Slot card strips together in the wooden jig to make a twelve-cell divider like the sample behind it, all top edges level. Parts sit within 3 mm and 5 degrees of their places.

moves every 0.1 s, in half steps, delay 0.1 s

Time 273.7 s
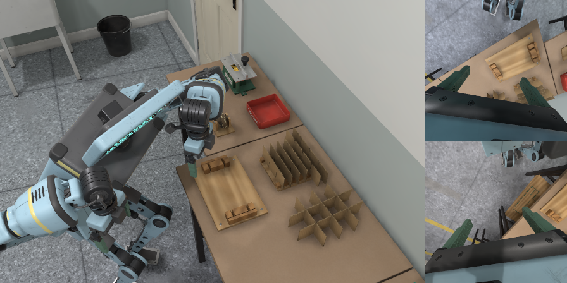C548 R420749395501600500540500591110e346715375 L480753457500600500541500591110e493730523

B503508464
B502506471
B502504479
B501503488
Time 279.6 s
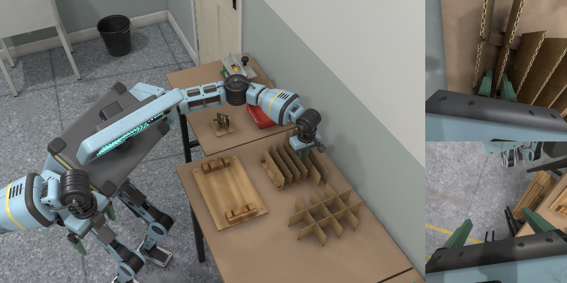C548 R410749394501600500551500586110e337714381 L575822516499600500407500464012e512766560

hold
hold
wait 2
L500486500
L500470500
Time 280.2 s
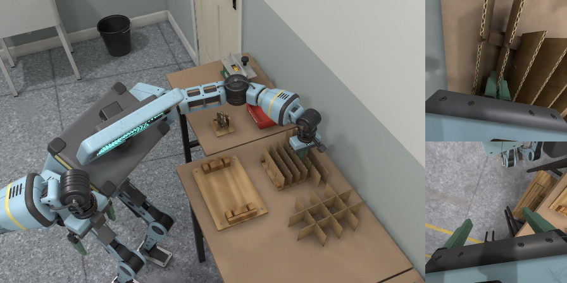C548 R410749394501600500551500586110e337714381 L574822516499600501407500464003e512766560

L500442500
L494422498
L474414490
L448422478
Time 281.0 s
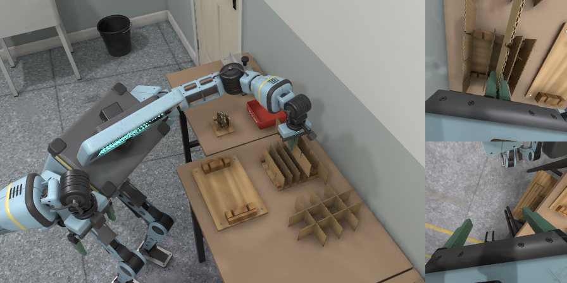C548 R410749394501600500551500586110e337715382 L556798508500600501407501464003e509756567

L398502459
L396502459
L396502459e498492500
L398502457e500488492
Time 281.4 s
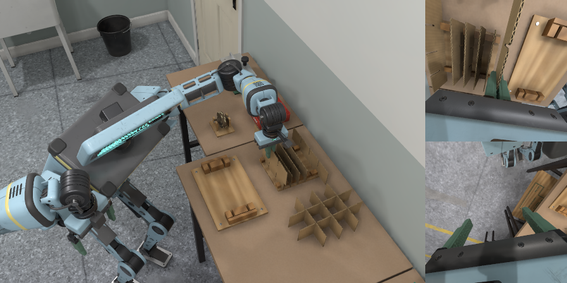C548 R410749394501600500551500586110e337715382 L537798500500600501407501464003e508756569

L398502457e502484482
L396500457
L396502459
L398504459
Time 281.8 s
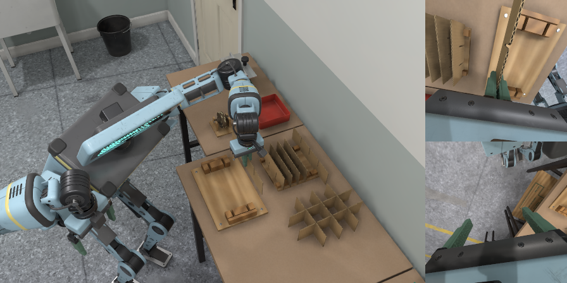C548 R410749394500600500551500586110e337715382 L512798490500600501407501464003e508752564

L410514463
L424524469e506490462
L454530480
L480528492
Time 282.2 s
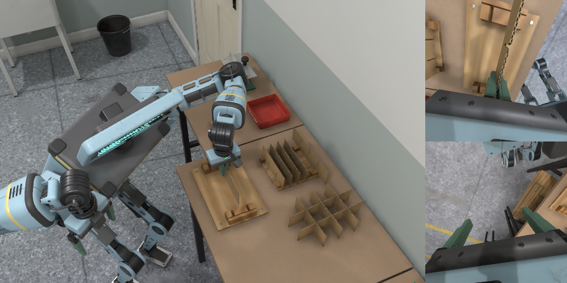C548 R410749394500600500551500586110e337715382 L494802483500600501407501464003e510750557

L494516498
L500506500
hold
L500500500
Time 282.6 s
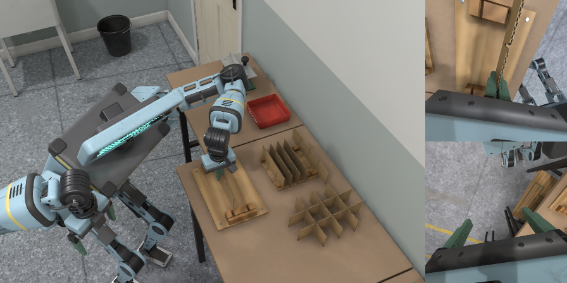C548 R410749394501600500551500586110e337715382 L493805482500600501407500464003e510751556

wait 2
L500512500500500500509
L500526500
L502540502
L502546502
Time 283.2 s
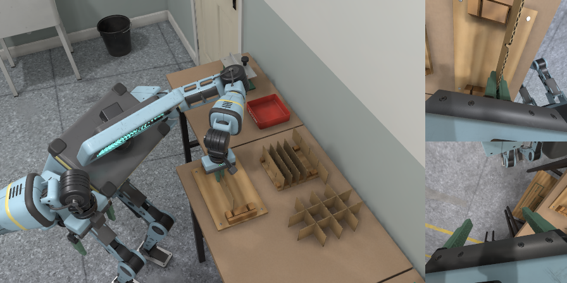C548 R410749394501600500551500586110e337715382 L493809482500600501407500464003e511753556

L500540502
L500530500
L500528500
L500532500e502508496
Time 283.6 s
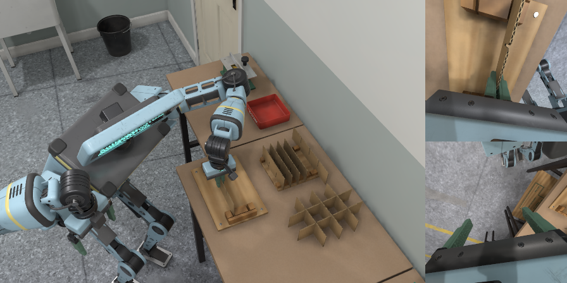C548 R410749394501600500551500586110e337715382 L493817482500600501407500464003e512757556

L500532500
L500526500
L500516500
hold
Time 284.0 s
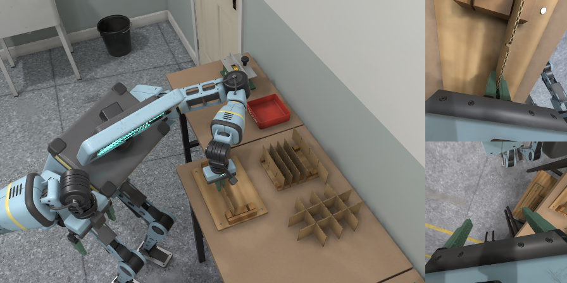C548 R410749394501600500551500586110e337715382 L493822482500600501407500464003e512759555

hold
L500502500500500500515
hold
hold
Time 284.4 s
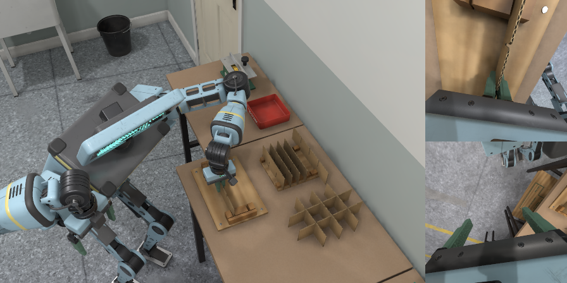C548 R410749394501600500551500586110e337715382 L493823482500600501407500464018e512759555

hold
L500498500
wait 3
L500486500
L500468500
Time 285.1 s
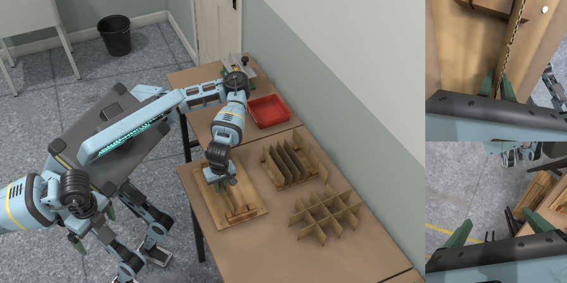C548 R410749394501600500551500586110e337715382 L493823482500600501407500464018e512759556

L502442500
L508420504
L534418514e486464524
L562430525
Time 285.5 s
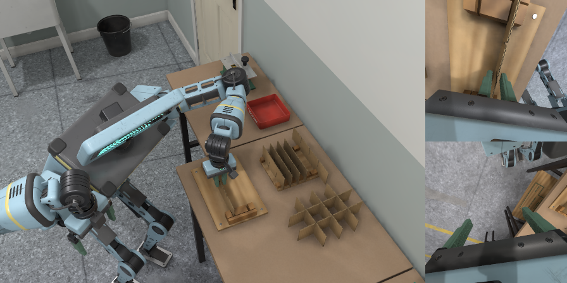C548 R410749394501600500551500586110e337715382 L495809483500600500407500464018e510752559

L586454535
L600478539
L606494541
L604500541
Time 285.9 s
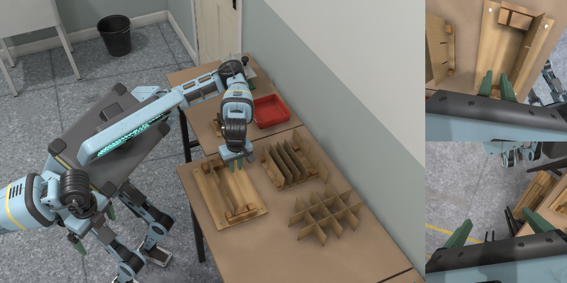C548 R410749394501600500551500586110e337715382 L514800491499600500407499464018e508754567

L604502541e496508518
L604502541
L606500539
L606502539
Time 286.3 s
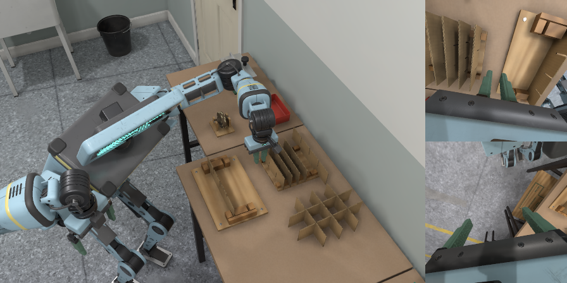C548 R410749394501600500551500586110e337715382 L536800500499600500407499464018e508756570

L604502539500500498500
L604500541
L604500539
L602502539
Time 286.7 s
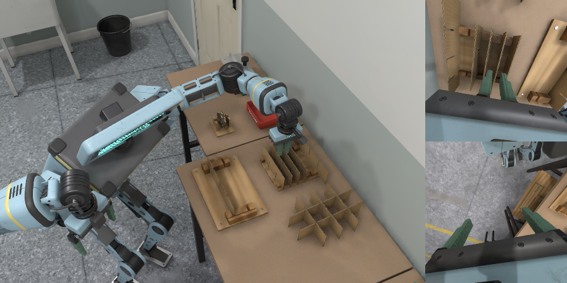C548 R410749394501600500551500586110e337715382 L559800509499600500407499464018e510757565

L594502535
L584502529
L562500521
L542500514
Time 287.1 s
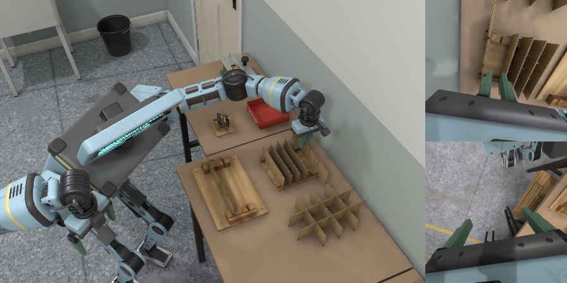C548 R410749394501600500551500586110e337715382 L578801517499600500407499464018e512758552

L522500506
L508500500
hold
hold
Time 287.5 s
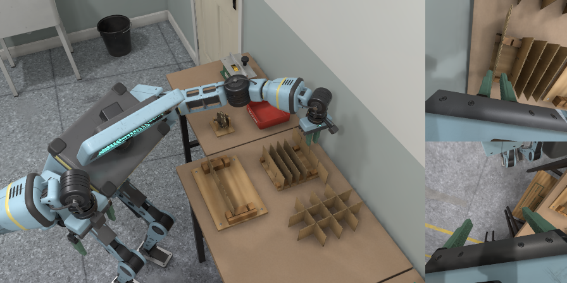C548 R410749394501600500551500586110e337715382 L582801519499600500407499464018e513758549

hold
L500508500
L500520500
L502540500
L502556500
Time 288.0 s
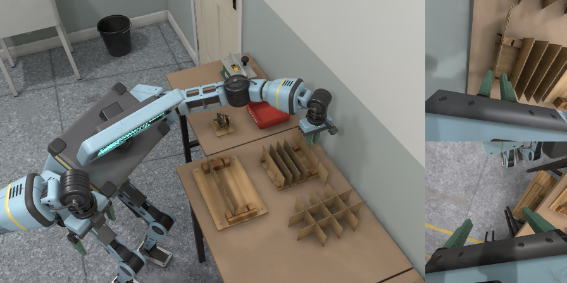C548 R410749394501600500551500586110e337715382 L582804518500600500407500464018e513760550

L500566500
L500564500
L500552500e498514510
L500538500e498508506
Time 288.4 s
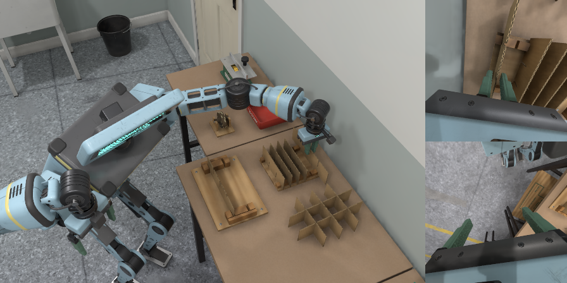C548 R410749394501600500551500586110e337715382 L582817519499600500407500464018e514765552

L500522500
L500514500
L500508500
hold
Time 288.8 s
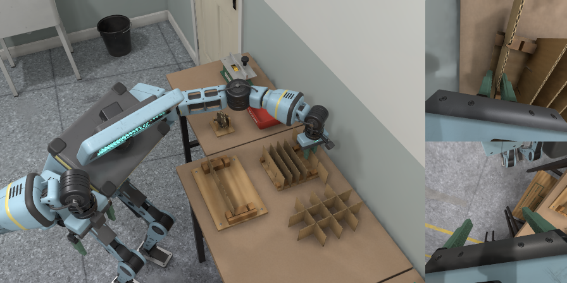C548 R410749394501600500551500586110e337714381 L582822519499600500407500464018e514767552

hold
L500500500500500498482
hold
hold
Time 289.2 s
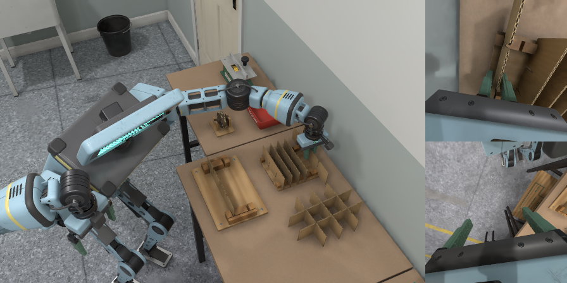C548 R410749394501600500551500586110e337714381 L582822519500600500407500464004e513767553

hold
hold
hold
L500488500
L500472500
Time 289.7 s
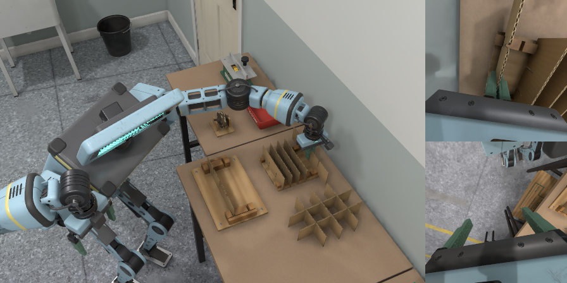C548 R410749394501600500551500586110e337714381 L582822519500600500407500464003e513767553

L500448498
L496428498
L480418492
L458420484
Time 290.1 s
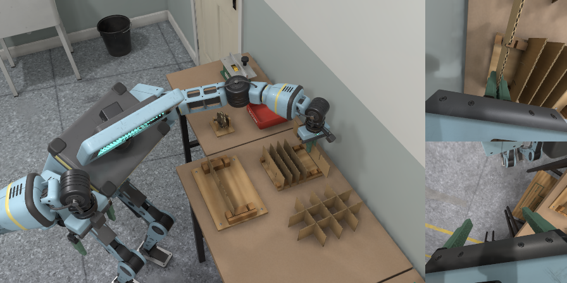C548 R410749394500600500551500586110e337714381 L580807518501600500407501464003e513760554

L434442475500500502500
L416466467
L408486463
L404496461
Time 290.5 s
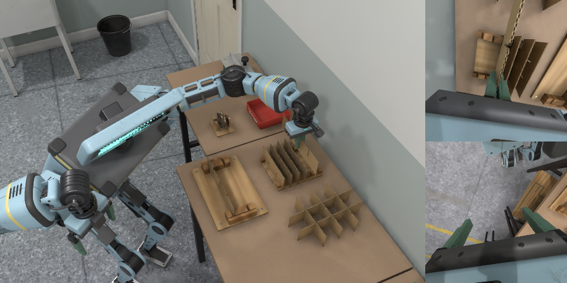C548 R410749394500600500551500586110e337714382 L564798511501600500407501464003e510756564

L404500461
L404502463e490492524
L402504461
L402502461
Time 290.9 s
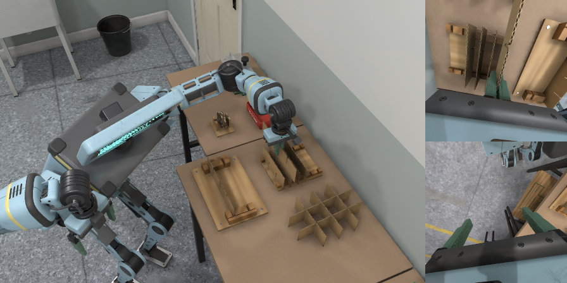C548 R410749394500600500551500586110e337715382 L543798502501600500407501464003e508755569

L402502461
L404502461
L404502459
L406504461e502482480
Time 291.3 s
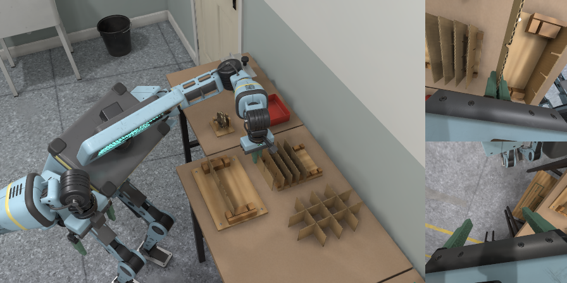C548 R410749394501600500551500586110e337715382 L522799494500600501407501464003e508754568

L416514467
L430526473
L458532482
L484528492
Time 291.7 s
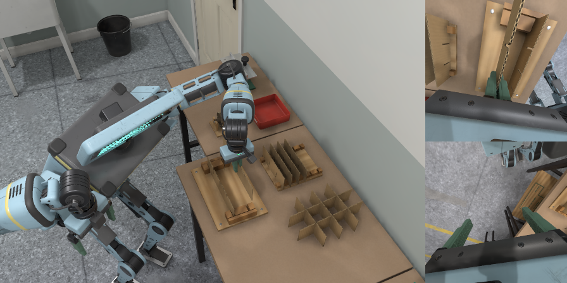C548 R410749394500600500551500586110e337715382 L508802488500600501407501464003e508752565

L496516498
hold
hold
hold
hold
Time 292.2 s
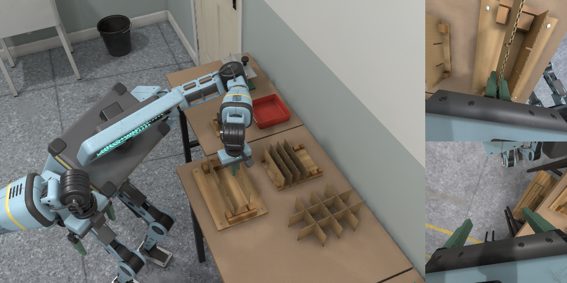C548 R410749394501600500551500586110e337715382 L507805487500600500407500464003e509754564

L500512500500500500509
L500526500
L500540500
L502544500
